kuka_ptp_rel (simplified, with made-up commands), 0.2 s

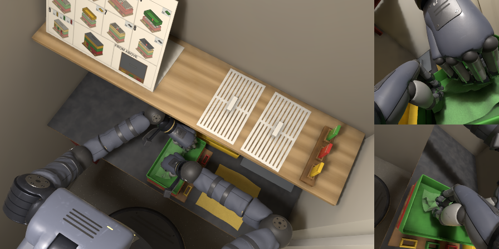R joints 68 32 -101 112 59 -49 10, 383 -8 828, -3 -14 -99, 22 97 -14, 0, tips 17 51 121, 21 68 125, 4 59 125, -13 62 121, -27 64 109. L joints 28 13 -33 85 68 -74 -58, 495 -9 828, 1 -23 -97, -4 97 -23, 0, tips 14 -33 123, 21 -45 124, 4 -45 125, -12 -47 122, -28 -49 110. Torso joints 724. Base. Camera 160 -166 2115, 31 16 -94, 51 -86 3

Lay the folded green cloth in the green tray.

R: PTP_REL {A1 0.45, A2 0.21, A3 -1.38, A4 -0.44, A5 0.17, A6 0.48, A7 -0.21}
L: PTP_REL {A1 -0.65, A2 -0.79, A3 0.23, A4 -1.54, A5 0.80, A6 1.43, A7 -2.08}
